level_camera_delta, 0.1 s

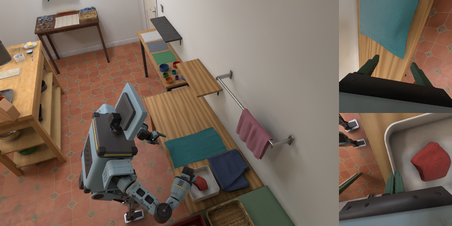R 65 1537 696, 1 100 1, 95 -1 31, 2. L -138 1521 1104, 67 70 24, -66 71 -23, 86. Base. Camera 2349, -3 73 68, 100 4 0

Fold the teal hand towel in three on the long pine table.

R500500490500500499498 L500500500
